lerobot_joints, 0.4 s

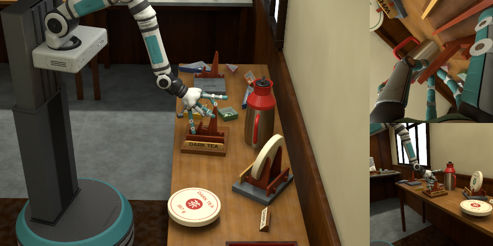R joints 1 54 110 -13 -39 -86, 720 25 959, 81 13 -58, -16 99 0, 28, tips 0 -22 147, 112 -37 129, 13 17 147, -13 17 147, -111 -36 131. Torso joints 836. Base. Camera 1209 -1984 2203, -25 81 -53, 96 29 0
{"j1.pos": 1.1, "j2.pos": 53.9, "j3.pos": 110.3, "j4.pos": -13.2, "j5.pos": -39.3, "j6.pos": -85.6, "grip.pos": 18, "thumb_x.pos": 0.0, "thumb_y.pos": -22.1, "thumb_z.pos": 146.8, "index_x.pos": 112.5, "index_y.pos": -36.7, "index_z.pos": 129.4, "middle_x.pos": 13.0, "middle_y.pos": 17.5, "middle_z.pos": 146.6, "ring_x.pos": -13.0, "ring_y.pos": 17.4, "ring_z.pos": 146.7, "little_x.pos": -111.4, "little_y.pos": -36.2, "little_z.pos": 130.6, "t1.pos": 836.0, "forward.pos": 0.0, "left.pos": 0.0, "turn_left.pos": 0.0}

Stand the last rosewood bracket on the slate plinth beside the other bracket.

{"j1.pos": 1.0, "j2.pos": 54.6, "j3.pos": 109.2, "j4.pos": -13.1, "j5.pos": -39.0, "j6.pos": -85.5, "grip.pos": 15, "thumb_x.pos": 0.0, "thumb_y.pos": -18.6, "thumb_z.pos": 146.8, "index_x.pos": 112.5, "index_y.pos": -36.8, "index_z.pos": 129.3, "middle_x.pos": 11.0, "middle_y.pos": 15.0, "middle_z.pos": 146.6, "ring_x.pos": -11.0, "ring_y.pos": 14.9, "ring_z.pos": 146.7, "little_x.pos": -113.2, "little_y.pos": -36.7, "little_z.pos": 129.5, "t1.pos": 836.0, "forward.pos": 0.0, "left.pos": 0.0, "turn_left.pos": 0.0}
